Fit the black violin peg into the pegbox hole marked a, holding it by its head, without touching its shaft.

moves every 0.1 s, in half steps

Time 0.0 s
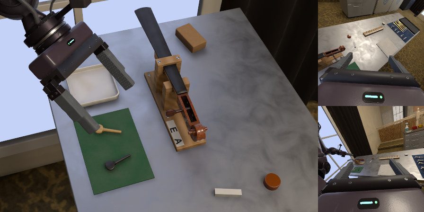C552 R444611225574508567564523426110e347663174 L489640356567560456461478410110e438549333

R497498500 L497498500500500500497
L500502503500498500500
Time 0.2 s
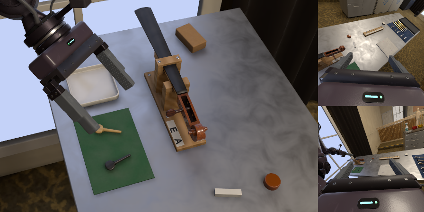C552 R444611225574508567564523426110e347663174 L489640356567560457462478410110e438549333

L501508507501494501489e494498500
L505518512503490506500e497498494
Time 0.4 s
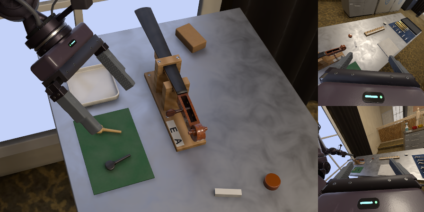C552 R444611225574508567564523427110e347663174 L490641357568561459465478409108e438549333

L508528517505484509475
L512542525505476512500
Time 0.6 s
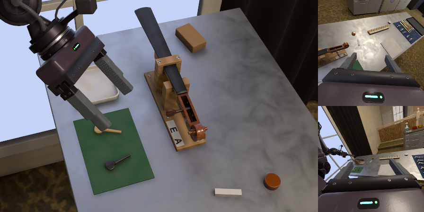C552 R444611225574508567564523426110e347663174 L491645359568564465472479406085e439549332

L514554530507468513483
R499500501 L513564534508462514500
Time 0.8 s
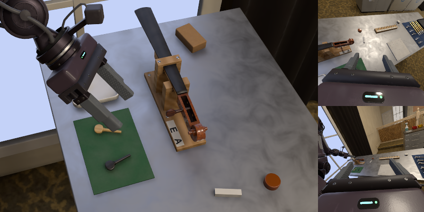C552 R444611225574508567564523426110e347663174 L493652362568569475485480403069e443551330

L510568537509458516483
L504572534509456516500e554534450
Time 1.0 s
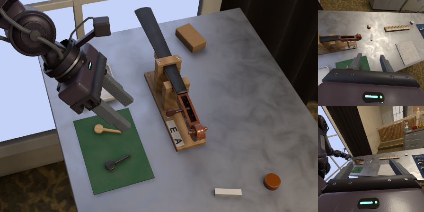C552 R444611225574508567564523426110e347663174 L495660366567574489502483402054e448553326

L496572531511456515488e553538446
L486572526512456513500e546538447
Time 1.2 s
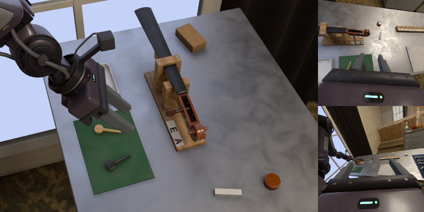C552 R444611225574508567564523426110e347663174 L494668370563577503519487403043e454558321

L479572522512456510494
L474564516511460506500
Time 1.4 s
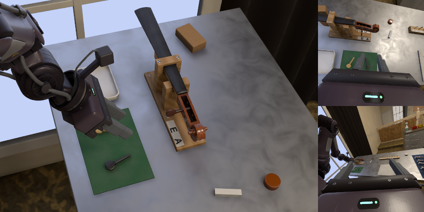C552 R444611225574508567564523426110e347663174 L492676372559579516535492407037e458562316

L474552513508468503500e536546445
L474542510508474503500e546582414
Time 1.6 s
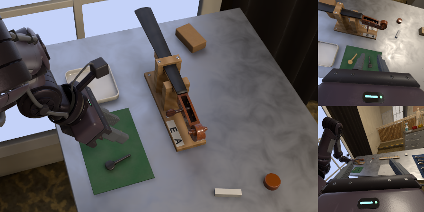C552 R444611225574508567564523426110e347663174 L489681373556579525546495411037e462567311

L477538508507478505500e550630377
L480534502506482503500e533646380
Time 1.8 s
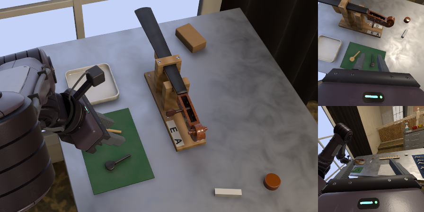C552 R444611225574508567564523426110e347663174 L487685374553579531552499415037e468580298

L483528502503488500500e513618411
L484518504503492500500e499582443
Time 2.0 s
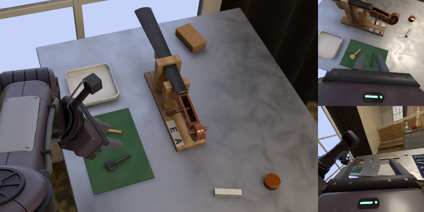C552 R444611225574508567564523427110e347663174 L486688373551579534556500417037e470594288

L490508504500494500500e493544466
L494502503
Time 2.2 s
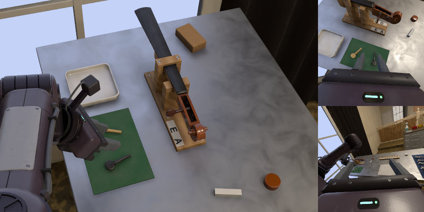C552 R444611225574508567564523427110e347663174 L485689374551579535557500418037e470599285

L499500501500500500500
hold
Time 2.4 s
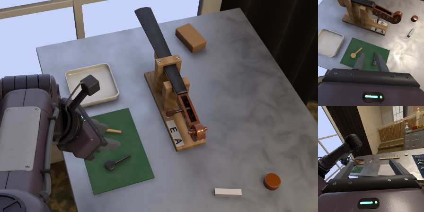C552 R444611225574508567564523426110e347663174 L485689374551579535557500418037e469599285

L499498501
hold
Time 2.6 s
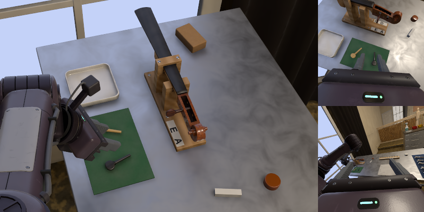C552 R444611225574508567564523427110e347663174 L485689374551579535557500418037e469599285

hold
hold
hold
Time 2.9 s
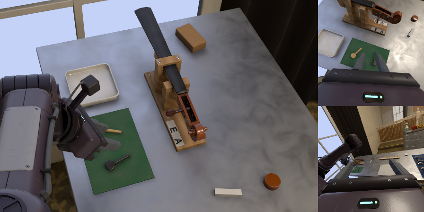C552 R444611225574508567564523427110e347663174 L485689374551579535557500418037e469599285

Le498510491
L497498503e498524486
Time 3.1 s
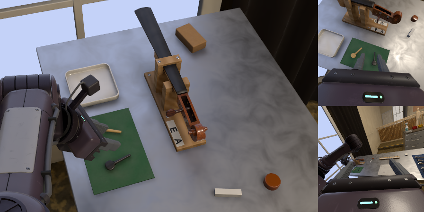C552 R444611225574508567564523427110e347663174 L485689374551579535557500418037e469600284

Le498520489
hold
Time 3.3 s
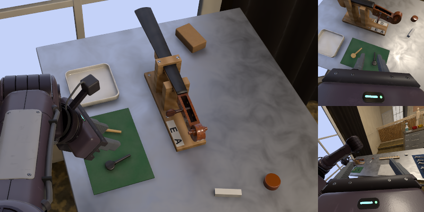C552 R444611225574508567564523427110e347663174 L485689374551579535557500418037e470602283

hold
hold
L497506500
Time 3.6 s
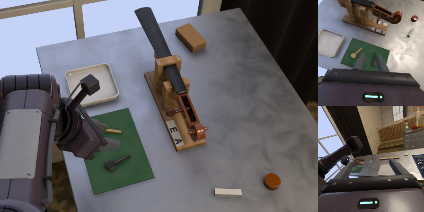C552 R444611225574508567564523427110e347663174 L485689374551579535557500418037e470602284

L499514496
L500528492
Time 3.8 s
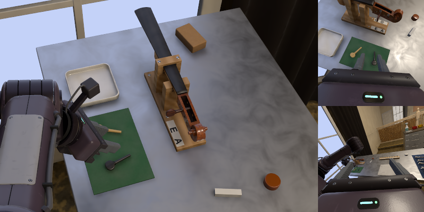C552 R444611225574508567564523427110e347663174 L485691373551579535557500418037e469604283

L502538487
L502546485
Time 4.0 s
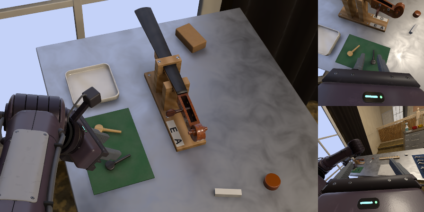C552 R444611225574508567564523427110e347663174 L486696371551579535557500418037e468607280

L502548485
L502542490
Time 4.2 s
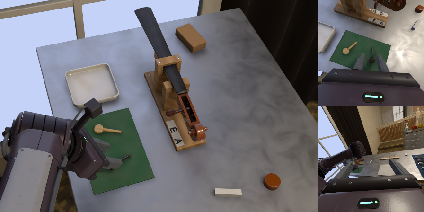C552 R444611225574508567564523427110e347663174 L486702370551579535557500418037e466612277

L500532494
L499520499
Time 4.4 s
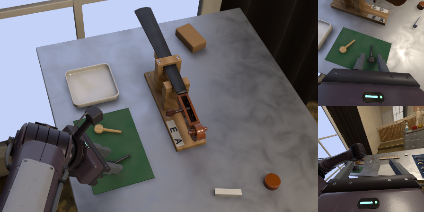C552 R444611225574508567564523427110e347663174 L486705369551579535557500418037e465614276

L497510500
hold
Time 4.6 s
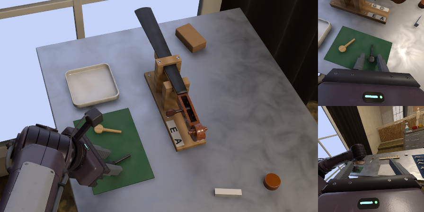C552 R444611225574508567564523427110e347663174 L486706369551579535557500418037e465615276

L499500501
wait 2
L499500501
L501502501500498500463
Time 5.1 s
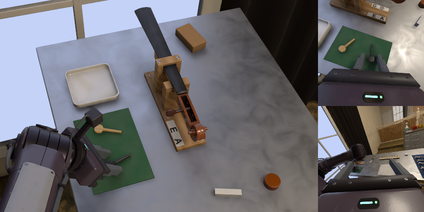C552 R444611225574508567564523427110e347663174 L486706369551579535557500418037e465615276

hold
hold
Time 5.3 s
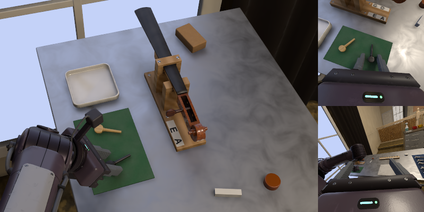C552 R444611225574508567564523427110e347663174 L486706369550579536558500418037e465615276

hold
hold
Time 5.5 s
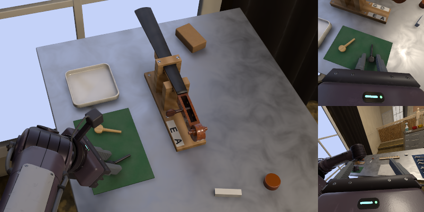C552 R444611225574508567564523427110e347663174 L486706369550579536558500418022e465615275

hold
hold
hold
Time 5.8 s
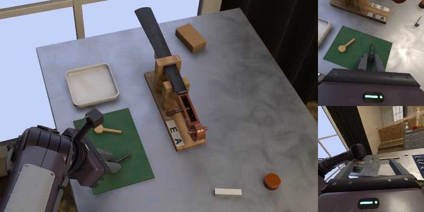C552 R444611225574508567564523427110e347663174 L486706369550579536558500418021e465615275

L499494501
L500486503500502500500
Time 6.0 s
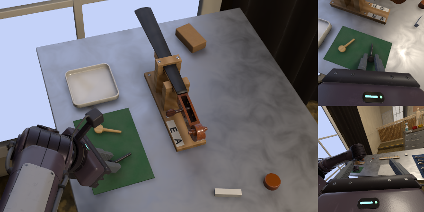C552 R444611225574508567564523427110e347663174 L487705369551579536558500418021e465615275

L504474504500506500500
L511466509500510500500
